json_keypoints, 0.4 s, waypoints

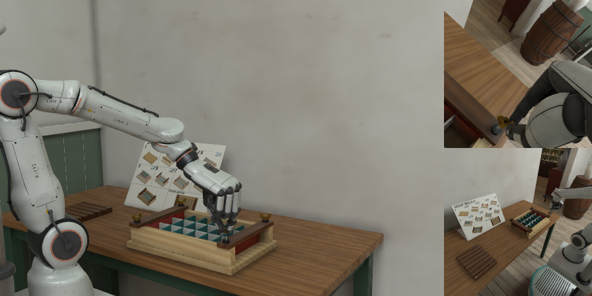R 416 -235 137, 4 -6 -100, 22 -97 7, 0, tips 22 56 176, 23 76 178, 9 64 89, -15 62 79, -31 60 72. Base. Camera -618 -958 558, 81 57 -16, 57 -82 -2
{"arm": {"points": [411.6, -228.3, 257.1, 414.2, -225.6, 136.8, 418.6, -245.1, 138.1], "thumb": [21.7, 56.2, 176.0], "index": [23.3, 76.5, 177.8], "middle": [9.0, 63.8, 88.7], "ring": [-14.7, 61.7, 79.3], "little": [-31.4, 60.1, 72.1]}, "base": [0.0, 0.0, 0.000]}

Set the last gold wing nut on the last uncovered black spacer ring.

{"arm": {"points": [411.2, -227.3, 246.3, 413.5, -225.0, 125.9, 417.8, -244.5, 127.3], "thumb": [23.5, 63.3, 173.9], "index": [24.5, 69.3, 175.2], "middle": [8.9, 63.3, 89.2], "ring": [-14.2, 61.5, 79.4], "little": [-30.8, 60.1, 72.3]}, "base": [0.0, -0.2, 0.000]}
